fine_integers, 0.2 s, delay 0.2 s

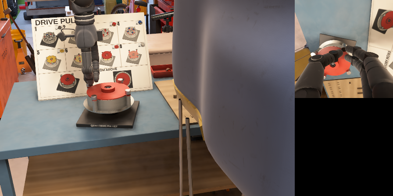R 647 273 121, 0 -1 -100, 97 -26 1, 5, tips 0 -14 176, 15 13 178, -15 13 178. Camera -428 410 534, 87 -26 -42, -30 -95 -2
64740,27271,12076,24827,19058,-70,457,0,-1413,17631,1517,1330,17800,-1517,1258,17791

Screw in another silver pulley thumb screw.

65118,27232,11970,20011,24107,-75,449,0,-1408,17640,1517,1285,17801,-1517,1270,17781
